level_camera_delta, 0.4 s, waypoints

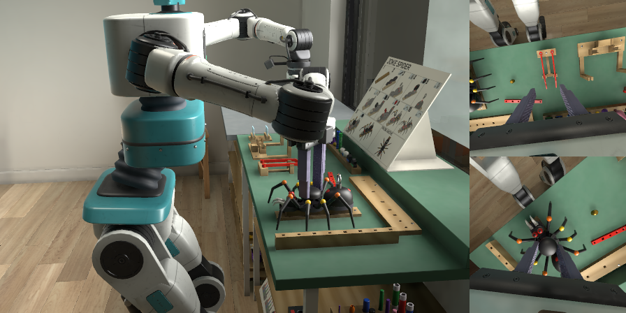R 172 426 1037, 0 100 0, 66 0 75, 48. L 179 361 1349, 0 100 0, -7 0 100, 64. Base. Camera 497, -1 31 95, 100 2 0

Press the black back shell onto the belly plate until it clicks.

R499506501500499500490 L500500500 B500500500
